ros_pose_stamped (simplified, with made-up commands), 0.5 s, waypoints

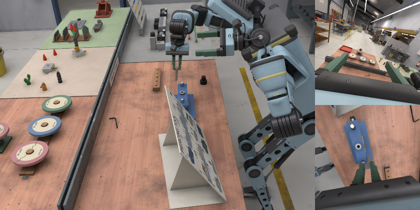R 505 28 230, 7 4 -100, 100 0 7, 17. L 412 410 512, 99 -11 -7, -10 -98 16, 110. Base. Camera 477 1587 1013, 7 -84 -54, -100 -5 -7
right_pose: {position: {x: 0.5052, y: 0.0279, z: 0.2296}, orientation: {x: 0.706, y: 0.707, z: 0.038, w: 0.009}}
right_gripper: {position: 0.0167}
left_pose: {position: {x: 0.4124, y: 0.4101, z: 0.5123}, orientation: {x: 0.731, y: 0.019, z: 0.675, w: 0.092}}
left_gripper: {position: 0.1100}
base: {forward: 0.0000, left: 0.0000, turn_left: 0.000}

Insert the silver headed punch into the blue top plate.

right_pose: {position: {x: 0.4809, y: 0.0768, z: 0.2056}, orientation: {x: 0.706, y: 0.708, z: -0.001, w: -0.001}}
right_gripper: {position: 0.0079}
left_pose: {position: {x: 0.4123, y: 0.4101, z: 0.5123}, orientation: {x: 0.731, y: 0.018, z: 0.676, w: 0.093}}
base: {forward: -0.0001, left: -0.0003, turn_left: 0.000}
